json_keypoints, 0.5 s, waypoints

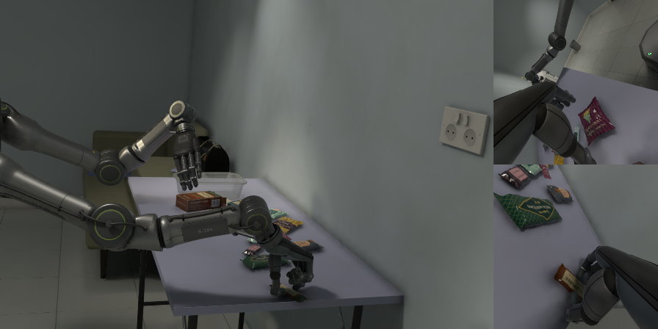R 890 -515 1, 11 -23 -97, 91 42 0, 16, tips 20 32 129, 20 79 130, 7 52 88, -12 48 78, -26 46 71. L 736 68 139, 32 -13 -94, 36 93 0, 114, tips 18 13 147, 25 -124 148, 5 -124 149, -15 -125 145, -33 -123 122. Camera 357 -1719 613, 30 93 -21, 95 -29 9
{"right": {"points": [876.9, -487.2, 117.1, 873.7, -522.6, 1.1, 906.0, -507.6, 1.1], "thumb": [19.9, 32.2, 128.5], "index": [20.3, 79.5, 130.0], "middle": [7.2, 51.8, 88.5], "ring": [-11.9, 48.0, 78.3], "little": [-25.6, 46.3, 71.2]}, "left": {"points": [697.8, 83.3, 251.8, 760.4, 130.7, 138.9, 712.1, 5.5, 139.3], "thumb": [17.9, 12.6, 147.0], "index": [25.1, -124.1, 148.4], "middle": [4.8, -124.5, 149.1], "ring": [-14.9, -125.3, 144.6], "little": [-33.4, -123.0, 122.4]}}

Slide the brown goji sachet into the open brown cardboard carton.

{"right": {"points": [876.5, -487.8, 116.5, 880.4, -519.9, 0.5, 898.6, -511.5, 0.5], "thumb": [20.7, 43.3, 127.9], "index": [21.5, 68.4, 129.4], "middle": [7.2, 51.9, 88.8], "ring": [-11.9, 48.2, 78.2], "little": [-25.4, 46.3, 71.4]}, "left": {"points": [698.0, 83.2, 251.4, 760.6, 130.6, 138.5, 712.4, 5.3, 139.0]}}
